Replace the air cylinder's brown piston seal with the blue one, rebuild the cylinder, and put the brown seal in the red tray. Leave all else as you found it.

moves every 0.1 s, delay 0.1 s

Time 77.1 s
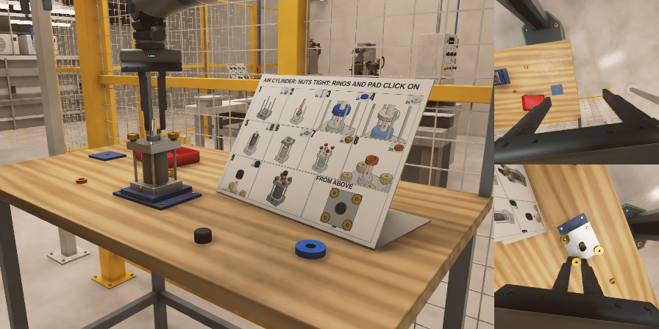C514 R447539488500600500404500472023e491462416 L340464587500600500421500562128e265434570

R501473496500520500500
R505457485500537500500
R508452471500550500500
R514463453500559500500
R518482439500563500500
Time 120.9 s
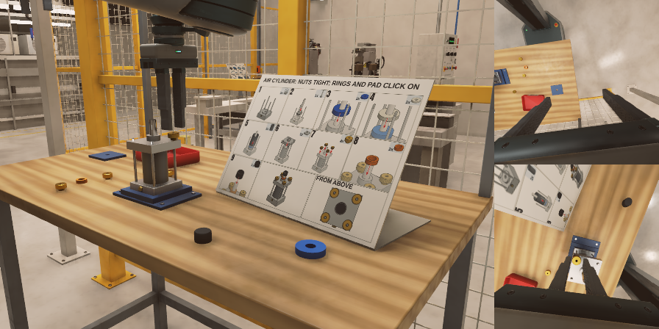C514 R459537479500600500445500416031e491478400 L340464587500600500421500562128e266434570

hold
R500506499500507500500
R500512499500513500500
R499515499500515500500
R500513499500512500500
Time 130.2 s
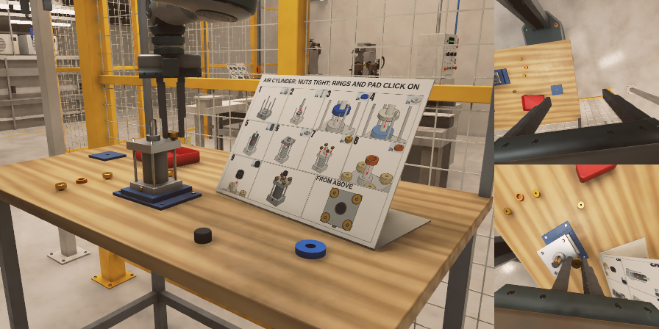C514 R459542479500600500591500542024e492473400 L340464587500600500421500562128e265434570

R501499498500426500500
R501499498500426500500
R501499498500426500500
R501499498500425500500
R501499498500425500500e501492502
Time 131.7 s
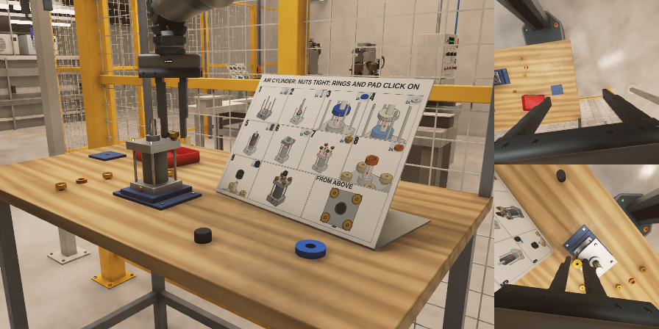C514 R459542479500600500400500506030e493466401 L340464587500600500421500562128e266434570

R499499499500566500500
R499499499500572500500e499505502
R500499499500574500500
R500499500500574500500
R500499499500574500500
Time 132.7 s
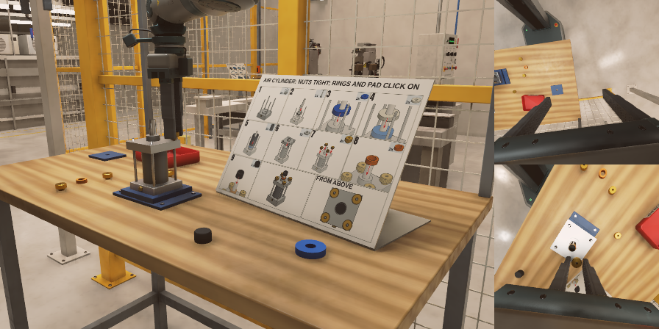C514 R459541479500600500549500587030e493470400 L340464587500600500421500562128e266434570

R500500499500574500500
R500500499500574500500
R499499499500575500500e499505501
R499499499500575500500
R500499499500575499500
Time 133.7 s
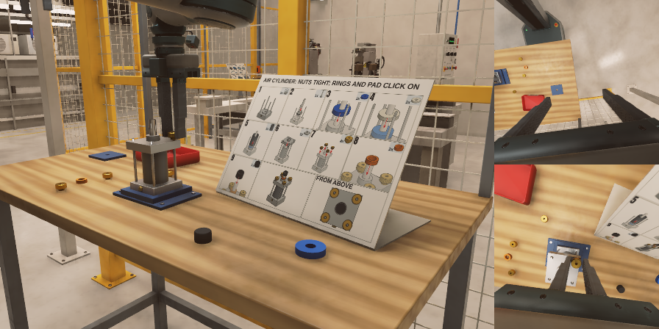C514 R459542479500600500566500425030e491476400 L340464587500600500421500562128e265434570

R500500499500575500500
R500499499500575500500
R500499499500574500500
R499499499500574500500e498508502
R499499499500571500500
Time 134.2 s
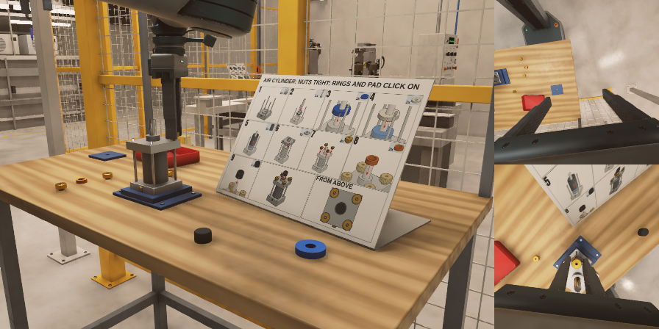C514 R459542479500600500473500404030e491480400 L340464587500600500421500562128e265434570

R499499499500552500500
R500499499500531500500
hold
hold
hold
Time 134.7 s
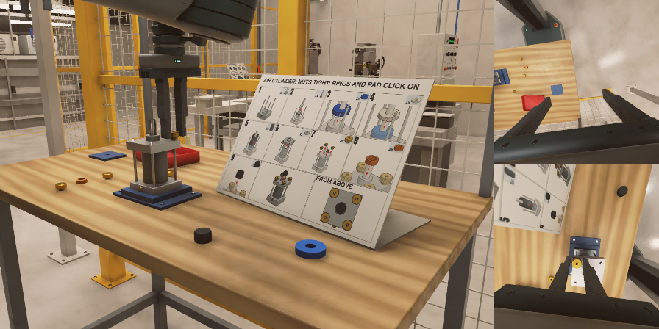C514 R459542479500600500432500426030e490481400 L340464587500600500421500562128e266434570

hold
R499500499500477500470
R499499499500455500500
R500499499500436500500
R500499499500429500500e502490503
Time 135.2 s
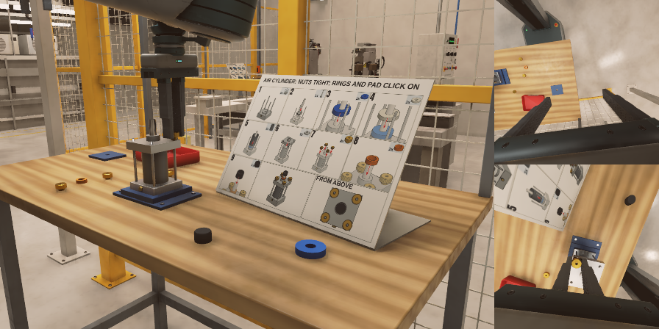C514 R459542479500600500462500408023e491480400 L340464587500600500421500562128e266434570

R500499499500427500500
R499499499500426500500
R499499499500426500500
R499499499500425500500
R500499499500425500500e502491502
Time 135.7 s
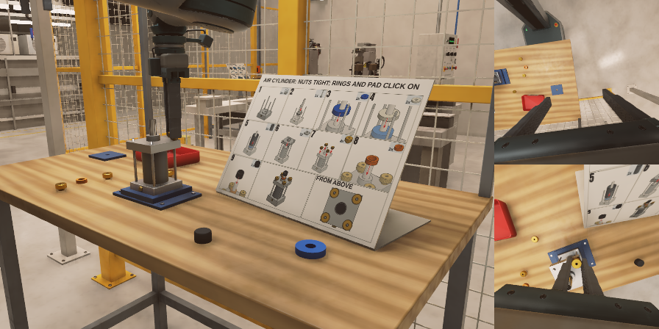C514 R459541479500600500564500423023e491477400 L340464587500600500421500562128e266434570

R500499498500425500500
R500499498500426500500
R500499498500426500500
R500499498500426500500
R500499498500425500500
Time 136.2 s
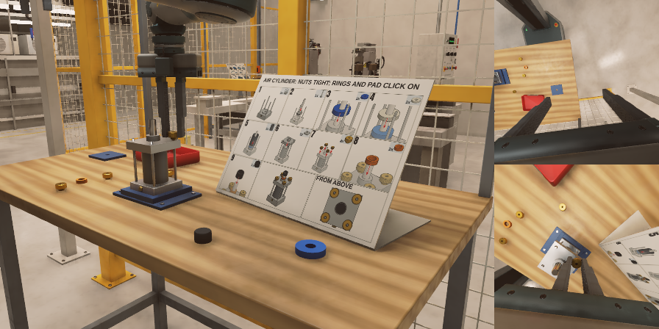C514 R459541479500600500599500513023e492474400 L340464587500600500421500562128e265434570

R500499498500425500500e501492503
R500499498500425500500
R500499498500426500500
R501499498500426500500
R501499498500426500500
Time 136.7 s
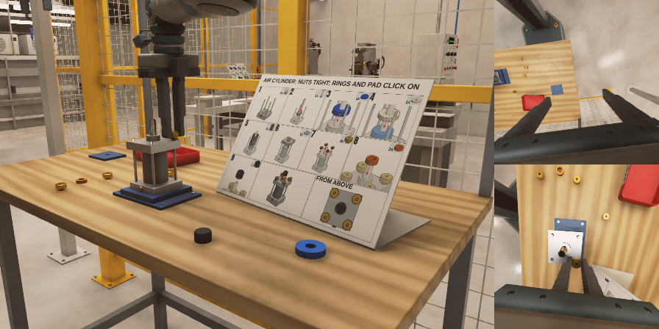C514 R459541479500600500551500586023e492471401 L340464587500600500421500562128e265434570

R501499499500425500500e501492503
R501499499500425500500
R501499499500425500500
R501499499500426500500
R501499499500426500500
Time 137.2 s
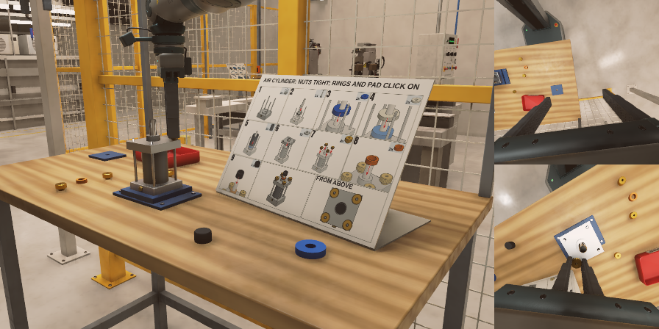C514 R459541479500600500455500589023e493468401 L340464587500600500421500562128e266434570

R501499499500426500500
R501499499500426500500e501492503
R501499499500426500500
R500499499500433500514
R500499500500469500507
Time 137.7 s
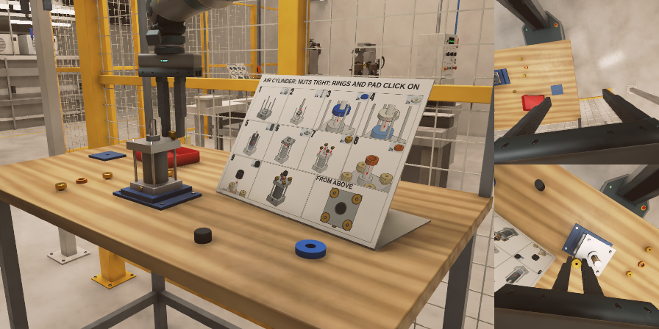C514 R459541479500600500401500512037e493466401 L340464587500600500421500562128e266434570

R499500499500512500500
R499499499500548500500
R499499499500565500500e499504502
R500499499500571500500
R500499499500572499500
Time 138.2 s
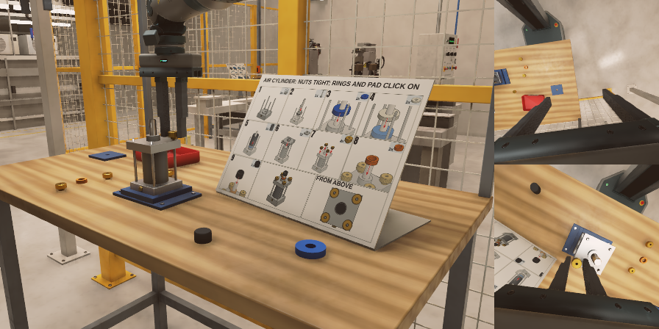C514 R459541479500600500422500562030e493467401 L340464587500600500421500562128e266434570

R500500499500573500500
R499500499500573500500
R499499499500574500500
R499499499500574500500e499505502
R500499499500573500500
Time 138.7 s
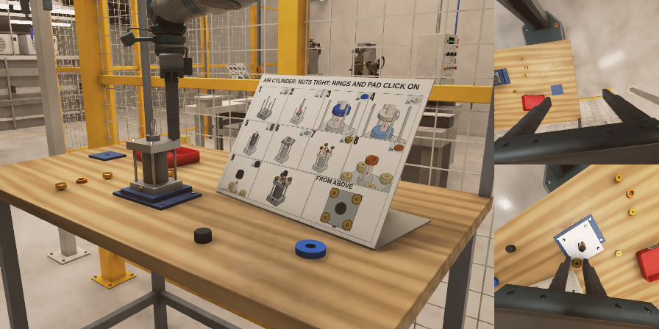C514 R459541479500600500499500600030e493470401 L340464587500600500421500562128e265434570

R500499499500573500500
R500499499500573500500
R499500499500573500500
R499499499500573499500
R499500499500573499500e499505502
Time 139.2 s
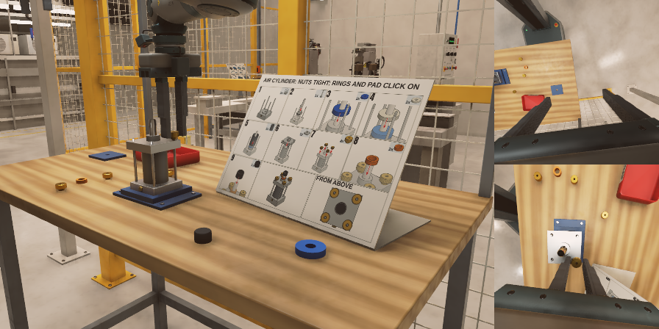C514 R459541479500600500583500556030e492472400 L340464587500600500421500562128e265434570

R499499499500573499500
R500499500500574500500
R500499499500574500500
R500499499500573500500
R500500499500573500500
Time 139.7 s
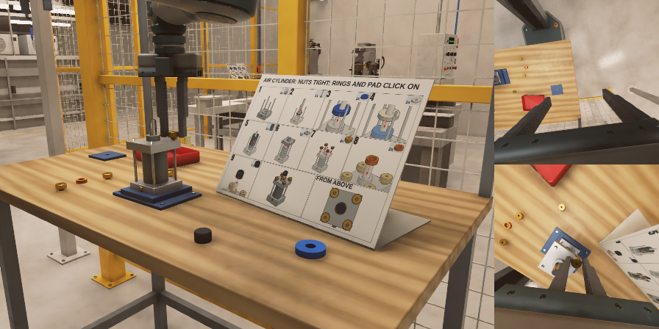C514 R459541479500600500593500462030e492475400 L340464587500600500421500562128e265434570

R500500499500573499500e499506501
R500499499500573499500
R499499499500573499500
R499499499500573500500
R499499499500574500500
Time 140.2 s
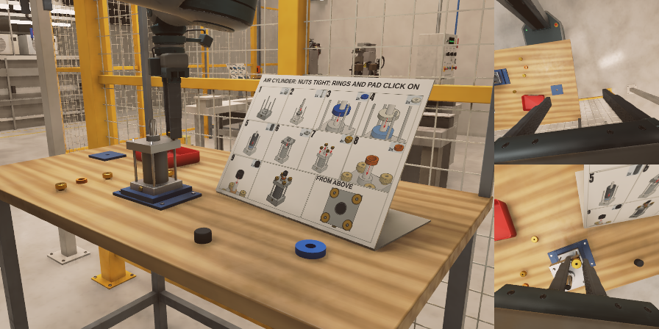C514 R459541479500600500520500402030e491478400 L340464587500600500421500562128e265434570

R500499499500574500500
R500500499500570500500e498507502
R500500499500551500500
R499499499500530500500
R499499499
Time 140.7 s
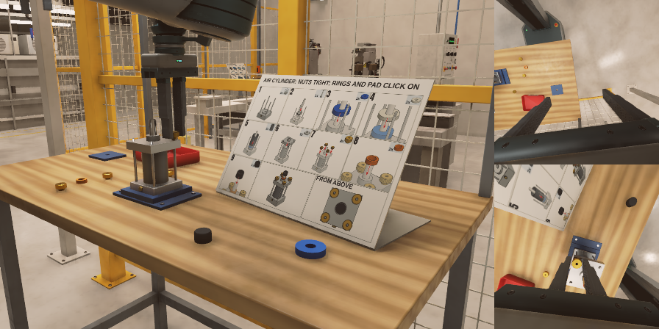C514 R459541479500600500442500418030e491480400 L340464587500600500421500562128e265434570

hold
hold
hold
R500499499500478500470
R500499499500456500500
R500499499500438500500
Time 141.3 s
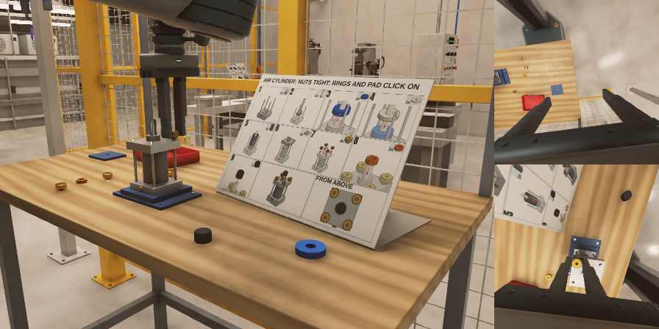C514 R459541479500600500447500415023e491480400 L340464587500600500421500562128e265434570

R500499499500430500500
R500499499500428500500e502491502
R500499499500427500500
R500499499500428500500
R500499499500427500500
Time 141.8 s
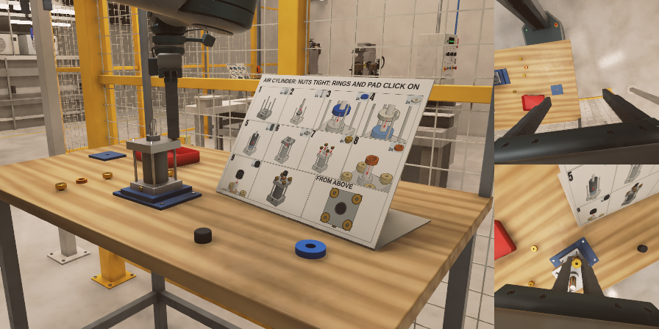C514 R459541479500600500536500407023e491477400 L340464587500600500421500562128e266434570

R500499499500427500500
R500499499500427500500e502491502
R500499499500427500500
R500499499500427500500
R500499499500427500500
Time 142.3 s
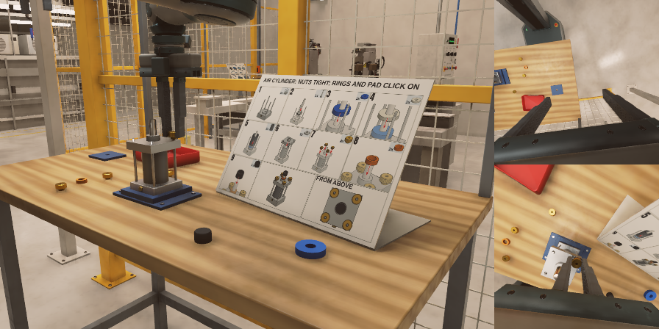C514 R459541479500600500597500478023e492474400 L340464587500600500421500562128e265434570

R500499499500427500500
R500499499500427500500
R500499499500427500500e501492503
R500499499500427500500
R500499499500427500500
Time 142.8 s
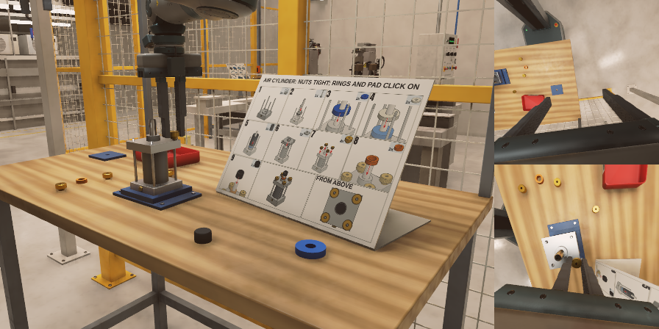C514 R459541479500600500566500575023e492471400 L340464587500600500421500562128e266434570

R500499499500427500500
R500499499500427500500
R500499499500427500500
R500498499500427500500e501492503
R500497499500426500500
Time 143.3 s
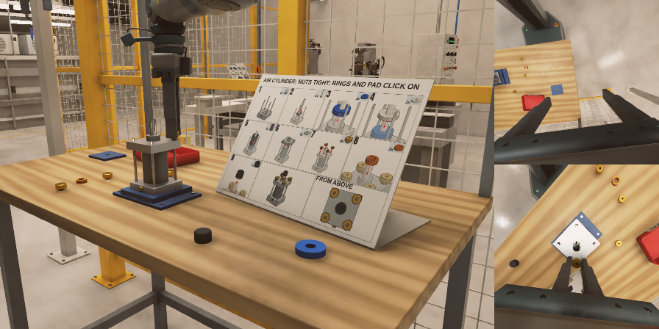C514 R459541479500600501483500599023e493469400 L340464587500600500421500562128e266434570

R500496499500426500500
R500495499500426500500
R500494499500426500500
R500494499500425500500e501489504
R499494499500429500500e501490504
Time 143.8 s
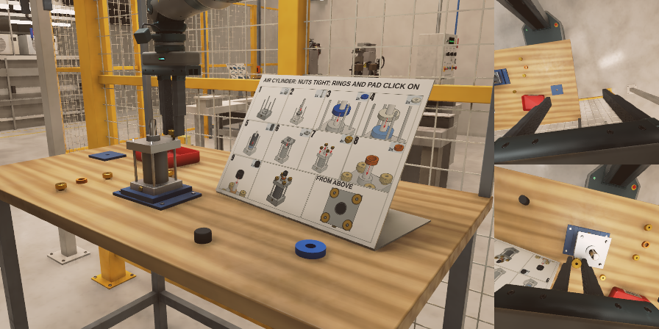C514 R459540479500600500408500540023e493466401 L340464587500600500421500562128e265434570

R499496499500447500500
hold
hold
hold
hold
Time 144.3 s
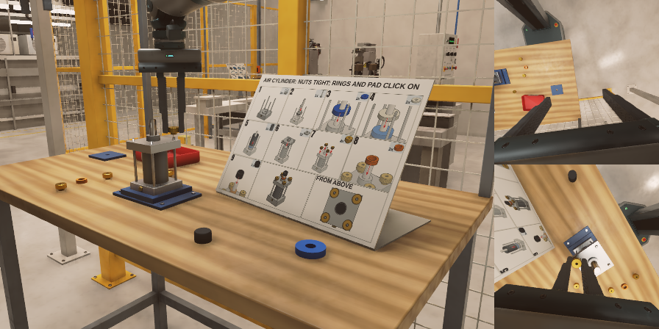C514 R459539479500600500401500485023e493464401 L340464587500600500421500562128e266434570

hold
R498487500
R495476503
R485466514500501500500
R474466526
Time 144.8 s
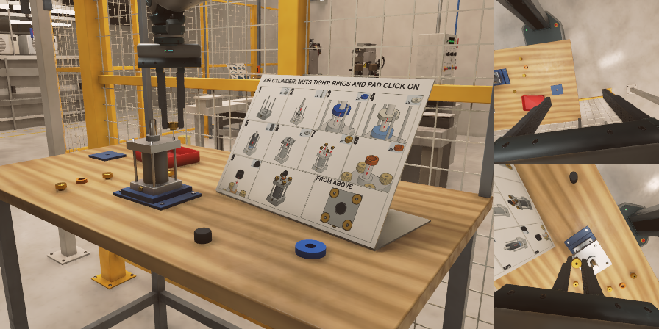C514 R458534480500600500401500485023e494462403 L340464587500600500421500562128e266434570

R463479538500502500500
R457495546
R454513548
R454524547500501500500
R455531545e477520562
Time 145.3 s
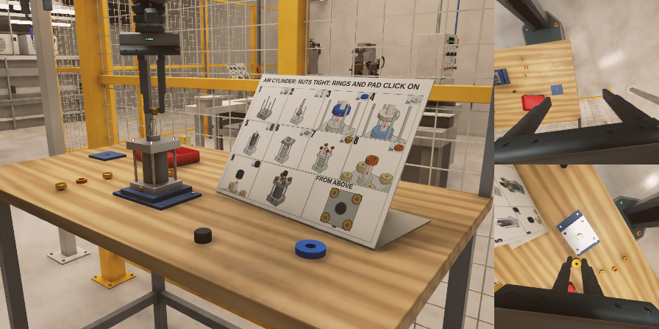C514 R443532497500600499401500487023e489463426 L340464587500600500421500562128e266434570

R457535543501502500500e475523557
R459539542e473525553
R460543541e470527551
R462546539501501500500e469530546
R464549537501501500500
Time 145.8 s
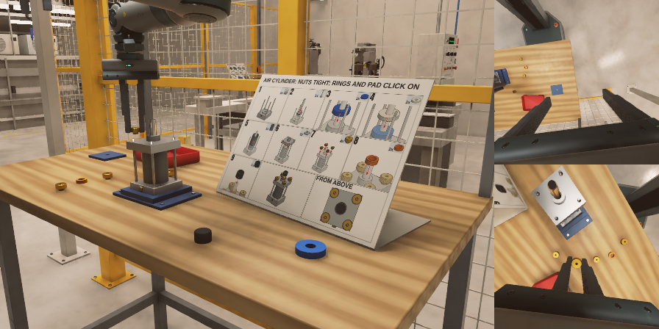C514 R427547514500600499401500489023e478472447 L340464587500600500421500562128e265434570

R467553534501502500500
R471555530
R478552522
R485546514
R493535507
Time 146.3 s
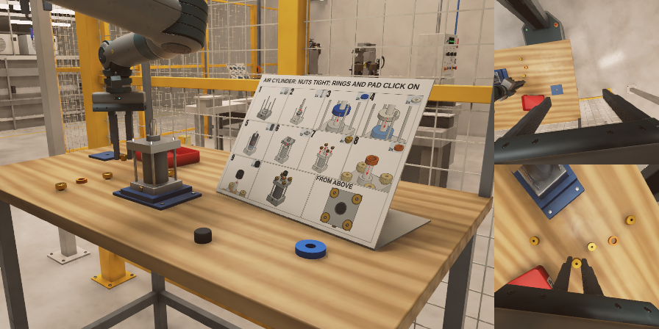C514 R415568525500600499400499490023e466485459 L340464587500600500421500562128e265434570

R498525502
R499514499501501500500
R500506499
hold
hold
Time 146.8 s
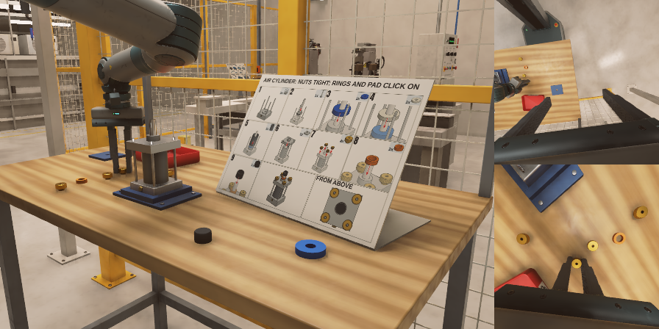C514 R415574526500600500400500491023e465488459 L340464587500600500421500562128e266434570

hold
R500501499500500500514
R500501499500500500513
hold
hold
R500496498
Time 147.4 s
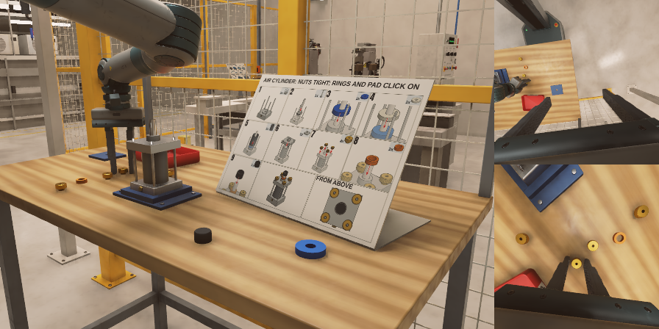C514 R415575526500600500400500491036e464489459 L340464587500600500421500562128e266434570

R501486498500501500500
R502472496500503500540
R507455490500508500540
R512443481500513500540
R518438471500516500524
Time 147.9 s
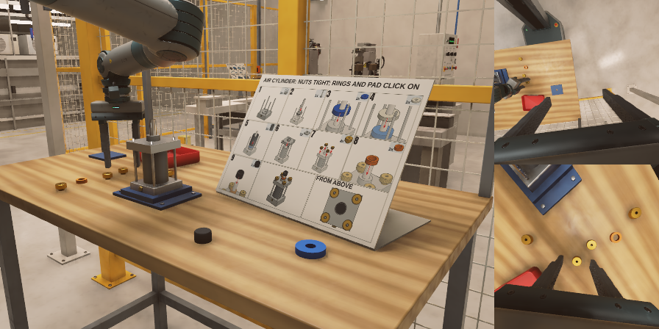C514 R416566525500600500400500496089e468483457 L340464587500600500421500562128e265434570

R523436464500518500500
R527439459500519500500
R529441456500519500500
R531445453499520500500
R533448450499520500500
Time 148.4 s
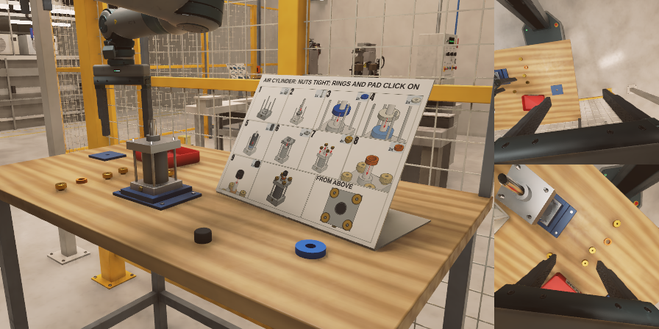C514 R426540509500600501403500522100e481470443 L340464587500600500421500562128e265434570

R535454446499520501500
R538461443499519500500
R540473440499519500500
R540485439499519500500
R535499446499520501500
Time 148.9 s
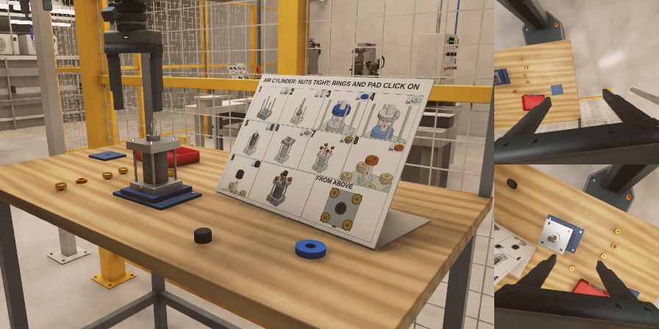C514 R439527491500600501410500545100e491462419 L340464587500600500421500562128e265434570

R527509457499519500500
R517511472499514500500
hold
hold
hold
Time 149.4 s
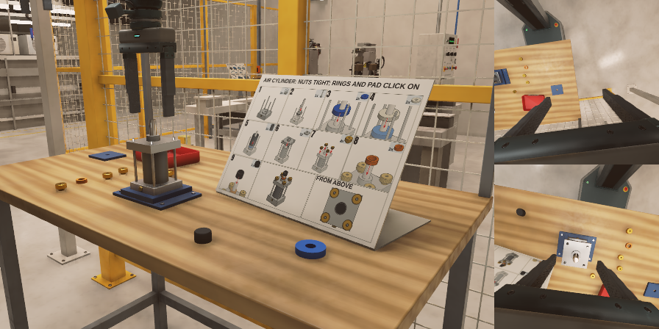C514 R448529478500600500421500561100e493464405 L340464587500600500421500562128e266434570

hold
hold
R499511499
R499524499
R499539499
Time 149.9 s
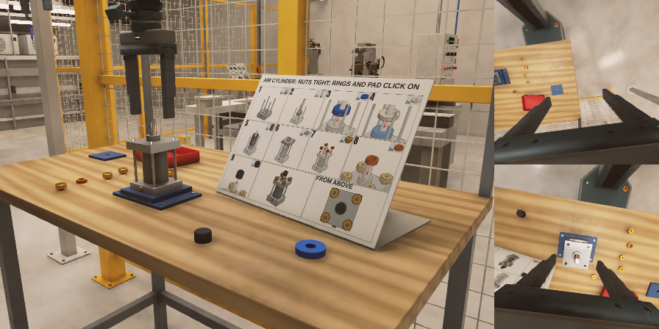C514 R448532477500600500421500562100e493465405 L340464587500600500421500562128e266434570

R500546499
R500542499
R500532498e498514499
R500518499
hold
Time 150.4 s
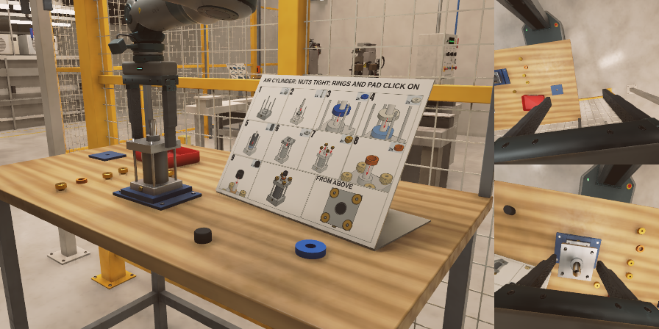C514 R448547477500600500421500562100e492472405 L340464587500600500421500562128e265434570

R499503499
hold
hold
R500499499500500500460
R500499499500500500460
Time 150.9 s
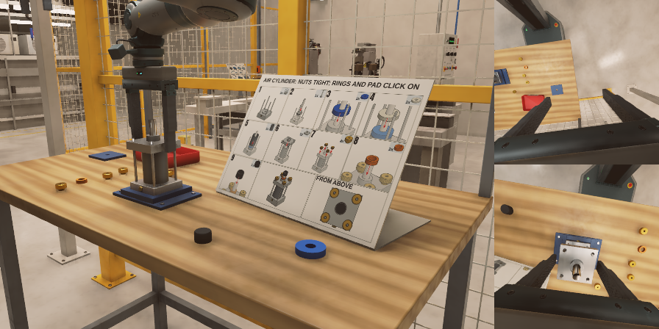C514 R448548477500600500421500562100e492473405 L340464587500600500421500562128e265434570

R500499499500500500460
R500499499500500500490
R500497499500500500490
R500490499500500500490
R500480499
R500466499
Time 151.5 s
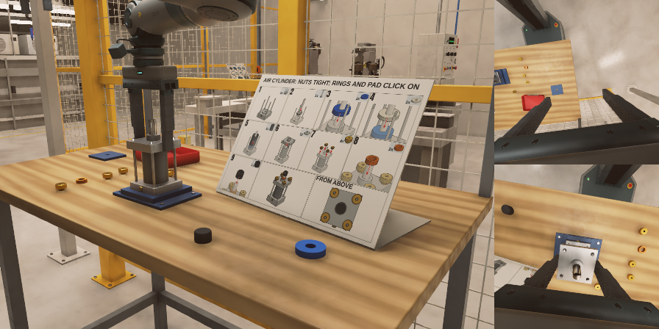C514 R448546477500600500421500562083e492472405 L340464587500600500421500562128e265434570

R499455499
R499451499
R499454499
R499468499
hold
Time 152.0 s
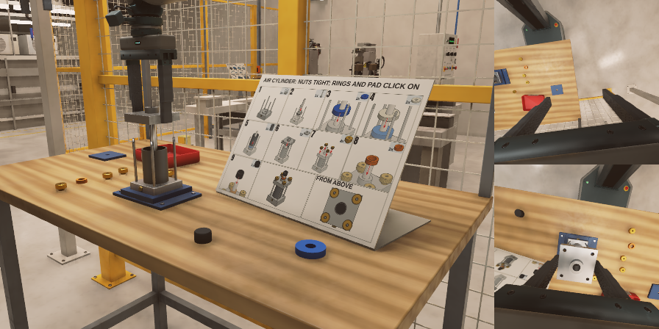C514 R448530477500600500421500562083e493464405 L340464587500600500421500562128e265434570

R500492499
hold
hold
hold
R508494490
R518491480
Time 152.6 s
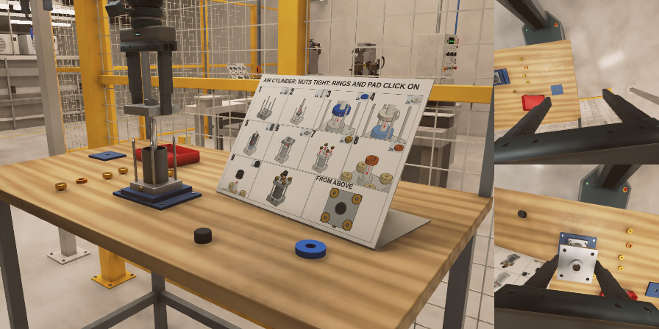C514 R448528477500600500421500562083e493463405 L340464587500600500421500562128e265434570

R532491466
R543495455
R548506449e497496430
R549518448e494498429
R544534453
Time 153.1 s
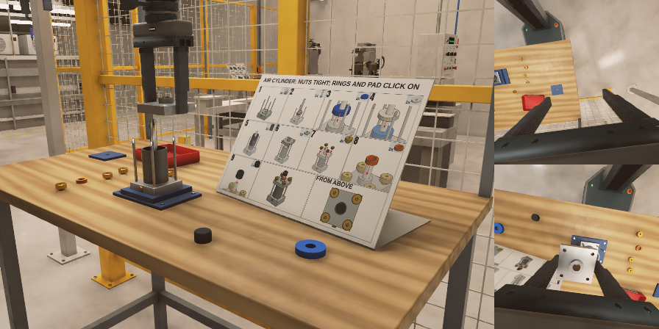C514 R462527464500600500421499561083e493461382 L340464587500600500421500562128e265434570

R538547459
R530559468
R523566475
R515571482
R510572488
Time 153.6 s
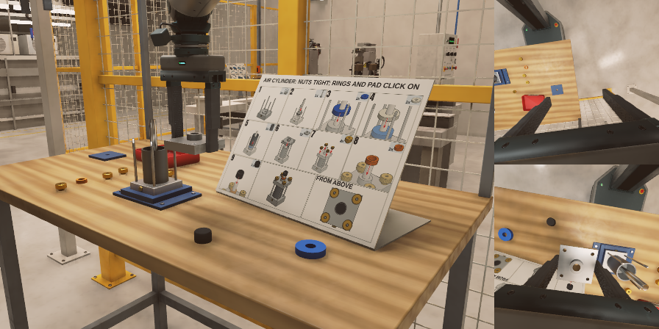C514 R476551450499600500421500562083e490467367 L340464587500600500421500562128e266434570

R504566493
R501557496e499520510
R499542498
R499528499
R498515500
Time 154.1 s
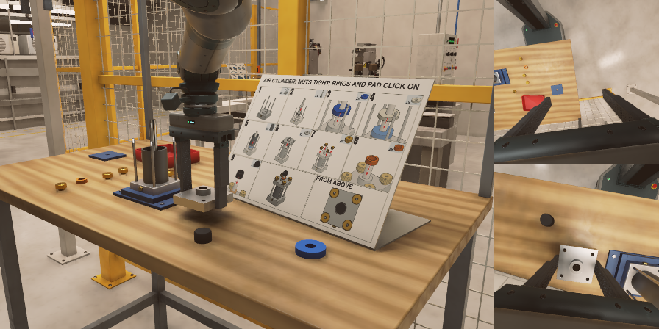C514 R478573448500600500421500562083e489474369 L340464587500600500421500562128e266434570

R499506500
hold
hold
hold
R499501499500500500516
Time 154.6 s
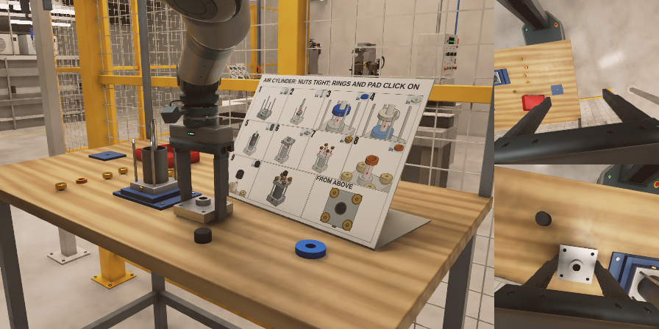C514 R478574448500600500421500562083e489475370 L340464587500600500421500562128e266434570

hold
hold
hold
R499493500
R499483500
R499467500
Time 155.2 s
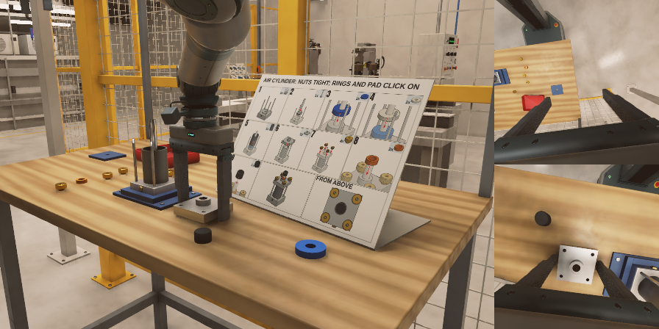C514 R478574448500600500421500562099e489475369 L340464587500600500421500562128e266434570

R498451501
R496439503500500500472
R492433507
R488433511
R483435516e506481516
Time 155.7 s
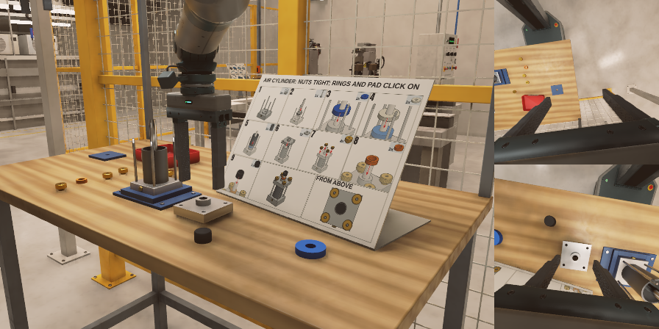C514 R477554449500600500421500562071e490467367 L340464587500600500421500562128e266434570

R477438522e508482527
R471443528
R466450533
R461458538
R457469543
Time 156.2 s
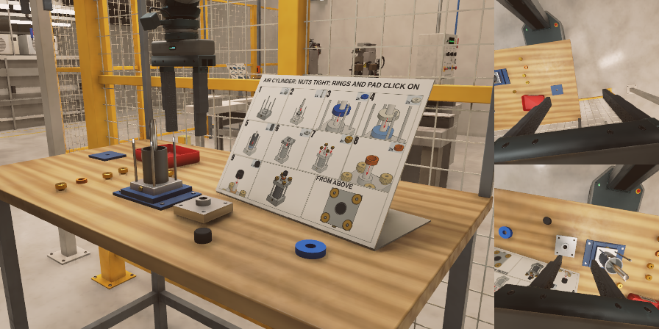C514 R467532459500600500421500562071e493462380 L340464587500600500421500562128e266434570

R454483545
R456496542e501503565
R464507535
R474510524
hold
